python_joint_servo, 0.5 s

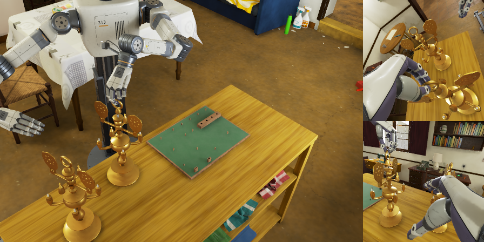R joints 32 63 -13 69 129 -76 -40, 551 -425 1178, 2 69 -72, 79 44 44, 96, tips 15 -12 123, 21 106 124, 4 106 125, -13 107 122, -28 104 102. L joints 85 4 -60 75 63 -81 19, 611 -108 1270, 1 -2 -100, -71 71 -2, 5, tips 14 -37 125, 23 -57 125, 7 -57 125, -10 -42 57, -22 -41 52. Torso joints 844. Base. Camera 1721 -324 2156, -68 31 -66, 38 93 4
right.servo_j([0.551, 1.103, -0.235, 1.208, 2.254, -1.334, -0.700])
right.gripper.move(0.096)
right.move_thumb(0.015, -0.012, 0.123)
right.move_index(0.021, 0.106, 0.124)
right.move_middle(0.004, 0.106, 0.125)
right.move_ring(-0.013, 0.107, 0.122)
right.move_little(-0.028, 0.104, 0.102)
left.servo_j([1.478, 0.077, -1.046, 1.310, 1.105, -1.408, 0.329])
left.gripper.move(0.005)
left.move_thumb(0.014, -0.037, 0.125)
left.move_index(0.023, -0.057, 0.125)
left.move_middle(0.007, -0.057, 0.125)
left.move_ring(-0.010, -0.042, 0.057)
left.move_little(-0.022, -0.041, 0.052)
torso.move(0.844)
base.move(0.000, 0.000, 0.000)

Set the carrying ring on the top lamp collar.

right.servo_j([0.547, 1.103, -0.234, 1.210, 2.255, -1.332, -0.702])
left.servo_j([1.486, 0.089, -1.067, 1.321, 1.116, -1.392, 0.338])
left.gripper.move(0.000)
left.move_thumb(0.015, -0.045, 0.122)
left.move_index(0.023, -0.053, 0.124)
left.move_middle(0.006, -0.054, 0.123)
left.move_ring(-0.011, -0.042, 0.057)
torso.move(0.845)
